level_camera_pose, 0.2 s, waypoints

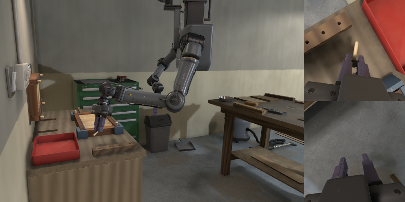R 32 460 1779, -10 100 3, -4 -3 100, 35. L -262 371 1096, -13 92 -37, -95 -2 30, 14. Base. Camera 458, 0 20 98, 100 -2 0
R508615695490600503496497600035 L435593524487592463405498530014 B500500500

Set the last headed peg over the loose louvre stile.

L432590527488596475403494524000
